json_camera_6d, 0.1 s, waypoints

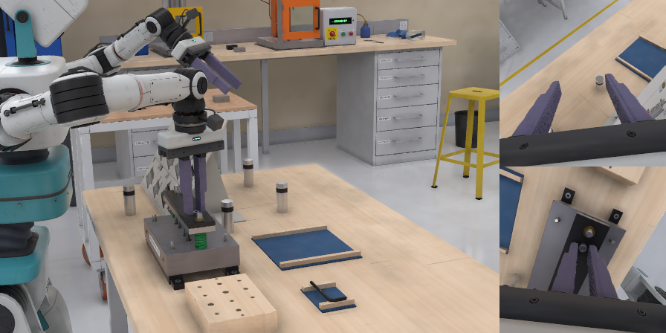R -116 85 1556, 3 96 27, -85 17 -50, 17. L -50 -214 1965, 74 67 -8, -34 26 -91, 72. Base. Camera 636, -3 -96 -27
{"right": {"position": [-0.116, 0.085, 1.556], "rotation": [0.531, 0.218, -0.819, -0.847, 0.167, -0.505], "gripper": 0.017}, "left": {"position": [-0.050, -0.214, 1.965], "rotation": [0.583, -0.700, -0.413, -0.335, 0.257, -0.907], "gripper": 0.072}, "base": [0.000, 0.000, 0.000]}

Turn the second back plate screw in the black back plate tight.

{"right": {"position": [-0.117, 0.085, 1.555], "rotation": [0.731, 0.169, -0.661, -0.682, 0.215, -0.699], "gripper": 0.017}, "left": {"position": [-0.050, -0.214, 1.965], "rotation": [0.586, -0.693, -0.421, -0.345, 0.257, -0.903], "gripper": 0.072}, "base": [0.000, 0.000, 0.000]}
